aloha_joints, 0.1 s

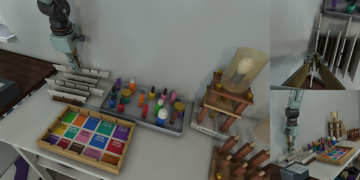R joints -30 48 100 10 19 67, 775 455 79, 17 16 -97, -69 -68 -23, 4. Torso joints 76. Base. Camera 556 -288 589, 50 55 -67, 79 -61 9
[-0.528, 0.839, 1.753, 0.166, 0.327, 1.171, 0.02, 0.076, 0.000, 0.000, 0.000]

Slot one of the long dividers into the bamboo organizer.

[-0.499, 0.785, 1.782, 0.217, 0.384, 0.970, 0.00, 0.076, 0.000, 0.000, 0.000]
